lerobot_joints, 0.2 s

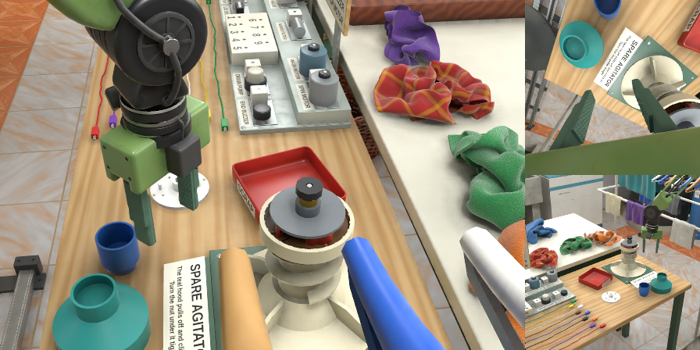R joints 4 24 119 0 36 69, 694 -42 195, 0 0 -100, 96 29 0, 61. Torso joints 530. Camera 480 -495 665, 47 61 -64, 79 -61 1
{"j1.pos": 3.9, "j2.pos": 24.4, "j3.pos": 119.4, "j4.pos": 0.5, "j5.pos": 36.4, "j6.pos": 68.9, "grip.pos": 59, "t1.pos": 530.3}

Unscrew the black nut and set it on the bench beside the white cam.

{"j1.pos": 5.3, "j2.pos": 25.0, "j3.pos": 113.0, "j4.pos": -0.1, "j5.pos": 41.8, "j6.pos": 87.1, "grip.pos": 56, "t1.pos": 530.3}
